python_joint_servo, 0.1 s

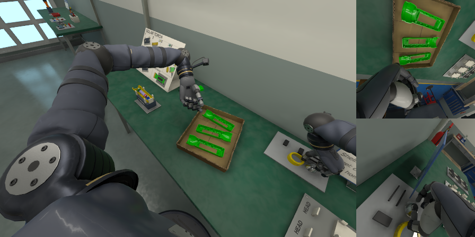R joints 91 22 -115 68 78 -97 144, 606 -256 19, 0 0 -100, -13 -99 0, 13, tips 17 27 106, 17 66 108, 6 43 74, -10 40 66, -22 39 60. L joints 100 53 -111 80 150 -91 74, 461 202 199, -58 -81 0, 0 0 100, 5, tips 15 -33 124, 15 -62 125, 6 -44 74, -10 -40 66, -21 -39 60. Torso joints 636. Base. Head 37 48. Camera 113 47 546, 53 40 -74, 60 -80 0
right.servo_j([1.581, 0.388, -2.010, 1.184, 1.361, -1.693, 2.519])
right.gripper.move(0.013)
right.move_thumb(0.017, 0.027, 0.106)
right.move_index(0.017, 0.066, 0.108)
right.move_middle(0.006, 0.043, 0.074)
right.move_ring(-0.010, 0.040, 0.066)
right.move_little(-0.022, 0.039, 0.060)
left.servo_j([1.746, 0.932, -1.946, 1.402, 2.618, -1.595, 1.293])
left.gripper.move(0.005)
left.move_thumb(0.015, -0.033, 0.124)
left.move_index(0.015, -0.062, 0.125)
left.move_middle(0.006, -0.044, 0.074)
left.move_ring(-0.010, -0.040, 0.066)
left.move_little(-0.021, -0.039, 0.060)
torso.move(0.636)
base.move(0.000, 0.000, 0.000)
head.move(0.644, 0.839)

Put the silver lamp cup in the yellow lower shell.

right.gripper.move(0.009)
right.move_thumb(0.018, 0.031, 0.106)
right.move_index(0.018, 0.062, 0.108)
right.move_middle(0.006, 0.044, 0.074)
right.move_little(-0.021, 0.039, 0.060)
left.move_thumb(0.015, -0.032, 0.124)
